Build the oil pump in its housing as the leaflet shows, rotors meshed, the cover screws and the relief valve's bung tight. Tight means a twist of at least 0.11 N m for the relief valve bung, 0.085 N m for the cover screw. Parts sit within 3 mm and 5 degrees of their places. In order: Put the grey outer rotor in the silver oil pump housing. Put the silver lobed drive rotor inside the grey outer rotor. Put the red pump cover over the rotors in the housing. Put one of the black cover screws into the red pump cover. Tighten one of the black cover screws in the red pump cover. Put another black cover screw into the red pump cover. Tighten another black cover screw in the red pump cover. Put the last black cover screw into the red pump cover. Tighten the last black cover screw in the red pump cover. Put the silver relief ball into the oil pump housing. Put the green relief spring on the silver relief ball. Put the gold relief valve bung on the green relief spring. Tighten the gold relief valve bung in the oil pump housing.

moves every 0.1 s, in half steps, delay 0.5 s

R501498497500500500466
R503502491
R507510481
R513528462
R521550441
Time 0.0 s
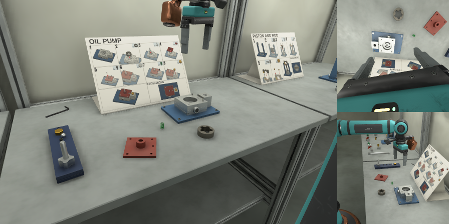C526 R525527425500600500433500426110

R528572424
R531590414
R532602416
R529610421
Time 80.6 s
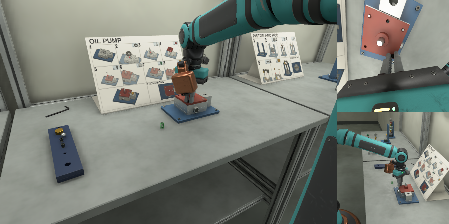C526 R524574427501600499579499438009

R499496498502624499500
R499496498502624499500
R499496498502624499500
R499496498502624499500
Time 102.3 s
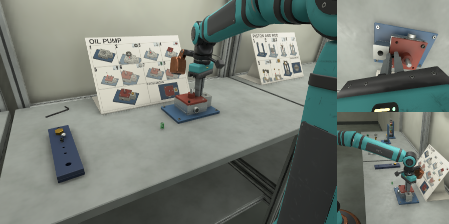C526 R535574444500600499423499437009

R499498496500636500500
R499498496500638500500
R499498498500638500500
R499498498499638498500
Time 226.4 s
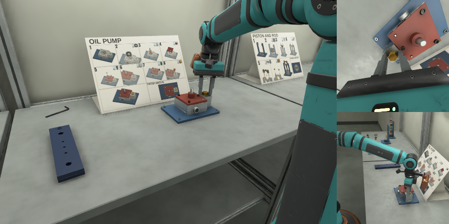C526 R542574448500600500403500476031

R499496498500368500500
R499498498500368500500
R501498497500368500500
R501498497500368500500
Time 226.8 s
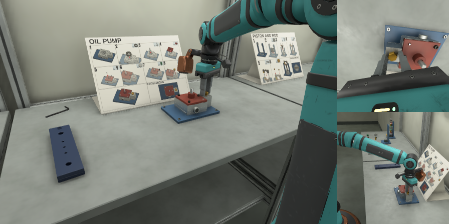C526 R542574448500600500450500413031

R501496497500392500500
R499496498500434500500
hold
hold
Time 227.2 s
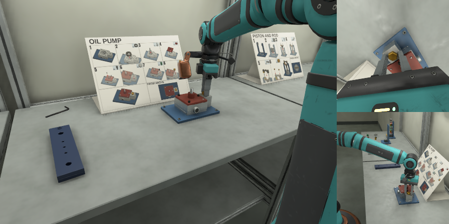C526 R542574448500600500528500404031

hold
hold
R501498496500500500469
hold
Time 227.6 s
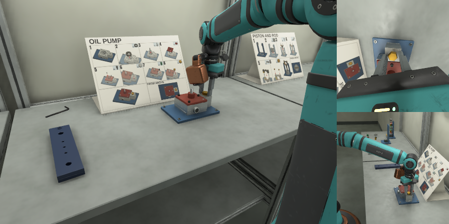C526 R542574448500600500576500436031

hold
hold
R499498498500524500500
R499498498500564500500
R499498498500602500500
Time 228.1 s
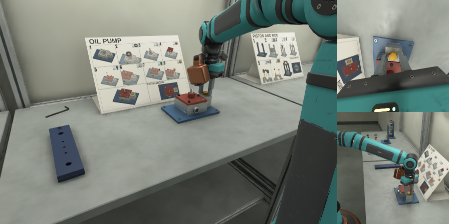C526 R542574448500600500577500436022

R501498497500622500500
R501498497500626500500
R501498497500628500500
R501498496500628500500
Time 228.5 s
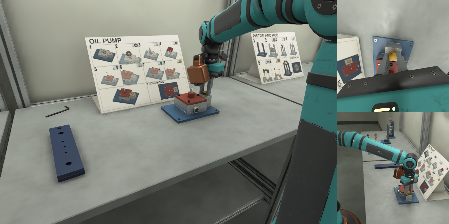C526 R542574448500600500572500431021

R501498496500628500500
R501498496500628500500
R501498496500628500500
R501498496500628500500
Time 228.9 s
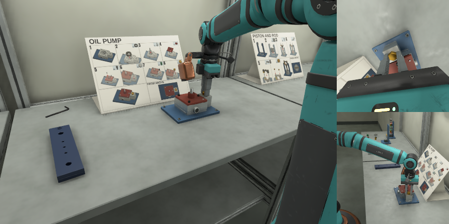C526 R542574448500600500509500400021

R501498496500626500500
R501498496498626501500
R501498496498628501500
R501498496498628501500
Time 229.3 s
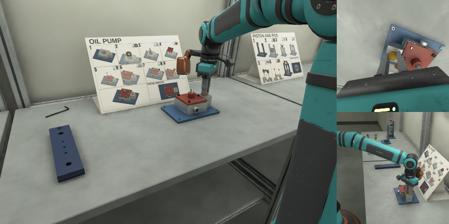C526 R542574448500600500436500423021

R498498494500628500500
R498498494500612500500
R498498494500584500500
R498498494498556501500
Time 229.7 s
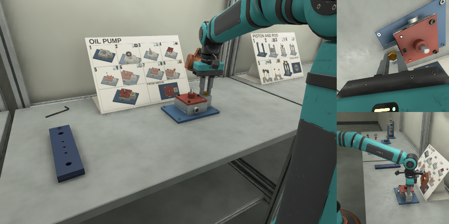C526 R542574448500600500401500489021

R499498496498542501500
R499498496498540501500
R499498496500540500500
R499498496500536500500
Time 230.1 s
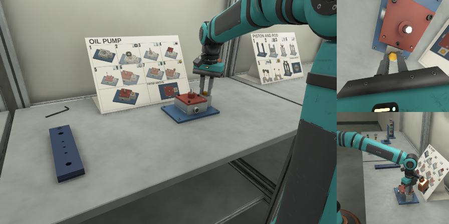C526 R543574448500600500419500558021

R498498494498526501500
R498498494498518501500
R499498498500496500500
hold
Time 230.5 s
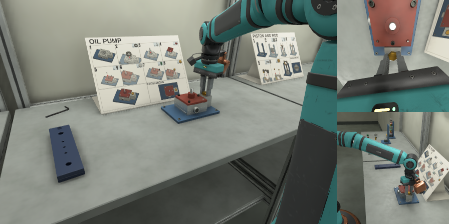C526 R543574448500600500438500578021

hold
hold
hold
R499498498500496500510
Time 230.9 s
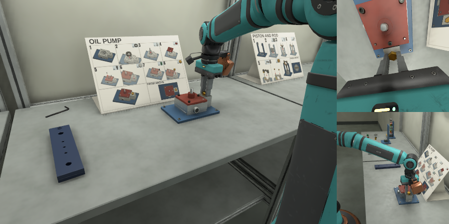C526 R543574448500600500451500587021

hold
hold
hold
R501492497
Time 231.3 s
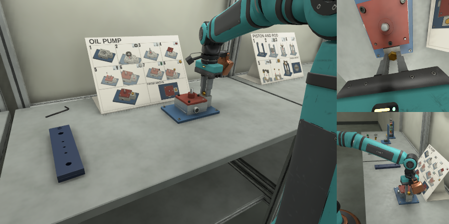C526 R543574448500600500447500585021

R501480497
R501464496
R500446494
R501434491
R501430485500492500500
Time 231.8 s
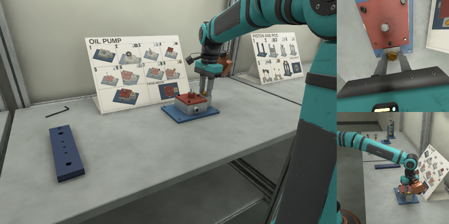C526 R542574448500600500446500584031

R503436476500476500540
R504440467500448500540
R506446458500422500540
R507450451500404500540
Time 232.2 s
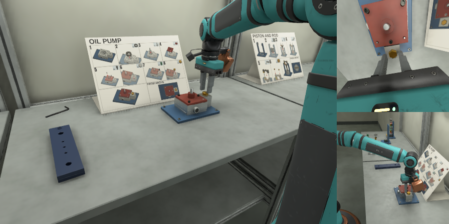C526 R543568448500600500446500584031

R508452445500398500533
R507456443501402502500
R506462448501414502500
R506472458500436500500
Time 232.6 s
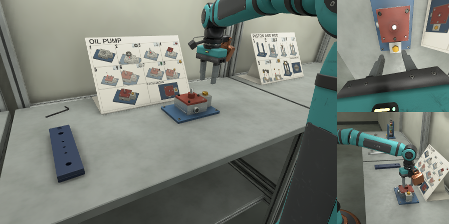C526 R543557444500600500431500572069

R504480473500458500500
R501488485500478500500
hold
hold
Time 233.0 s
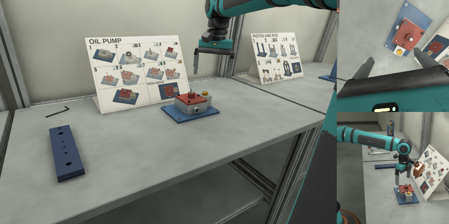C526 R544549435500600500402500521110

hold
hold
hold
hold
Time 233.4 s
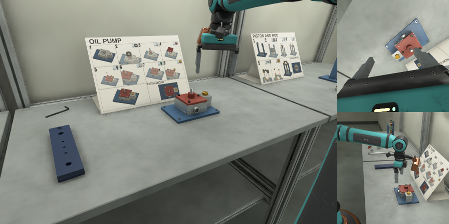C526 R545546431500600500400500495110

R501498497
hold
hold
hold
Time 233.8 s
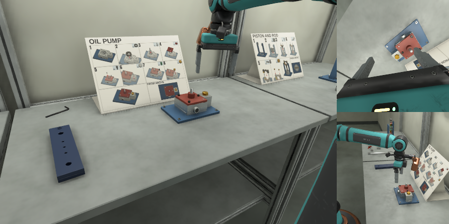C526 R545546431500600500400500495110

hold
hold
hold
hold
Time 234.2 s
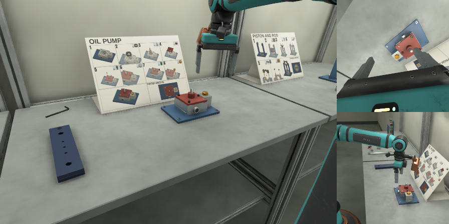C526 R545546431500600500400500495110

done
